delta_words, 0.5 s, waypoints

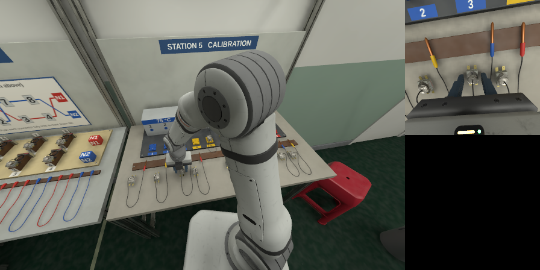R -107 614 343, -1 100 0, 99 1 13, 40. Base. Head 5 46. Camera 637, 0 72 69, 100 0 0

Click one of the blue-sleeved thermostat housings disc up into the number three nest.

R right 0 close 26 B500500500
